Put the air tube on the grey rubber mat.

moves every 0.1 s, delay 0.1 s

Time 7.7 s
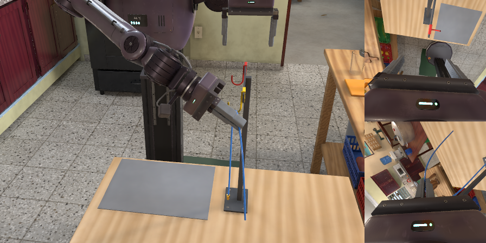C529 R528612445580550467469582549003e424560527 L538590512500600500400500508110e568515583

hold
hold
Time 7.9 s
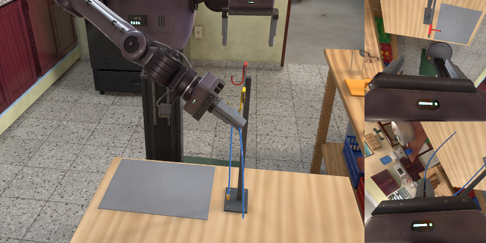C529 R528612445580550467469582549003e424560527 L538590512500600500400500508110e568515583

hold
R499498502
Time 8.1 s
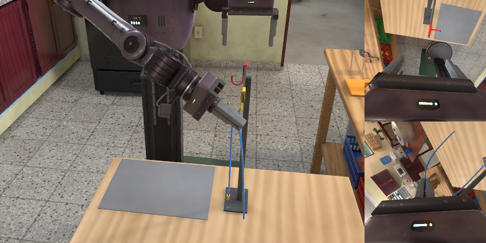C529 R528612445580550467469582549003e424560527 L538590512500600500400500508110e568515583

R498492502
R497485502
